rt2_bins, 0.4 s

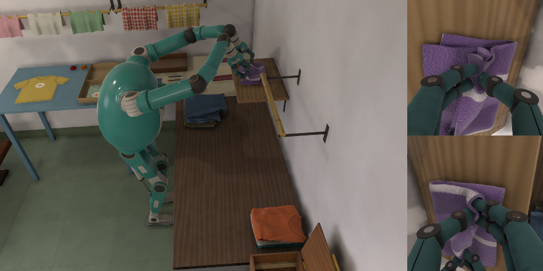R 619 -12 1169, 49 -2 -87, -87 3 -49, 0, tips 0 -8 145, 12 4 147, -12 4 147. L 660 105 1166, 49 -3 -87, 87 -3 49, 1, tips 0 11 144, 12 -5 146, -12 -8 145. Base. Camera 332 -1594 2170, 2 74 -67, 100 -7 -5

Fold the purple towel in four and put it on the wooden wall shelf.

0 121 130 117 127 132 124 255 128 128 128 128 128 128 128 128 128 125 129 120 129 133 124 254 128 128 128 128 128 128 128 128 128 128 128 128
